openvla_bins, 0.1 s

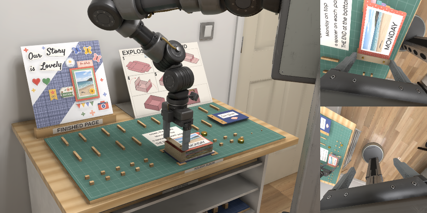R 600 -230 997, -3 93 37, 95 14 -27, 110. L 51 111 1184, -3 93 36, 55 31 -77, 94. Base. Camera 1448, 3 -93 -37

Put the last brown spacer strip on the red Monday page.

128 128 128 128 128 128 255 128 129 129 128 128 128 204 128 128 128
